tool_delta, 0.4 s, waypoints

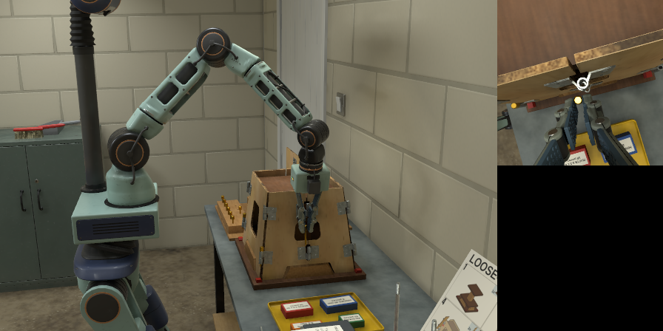R 154 555 1476, -4 98 21, 99 0 17, 11. Base. Camera 742, 0 25 97, 100 2 0

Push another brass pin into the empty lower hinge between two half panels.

R510512508501501500490 B500500500
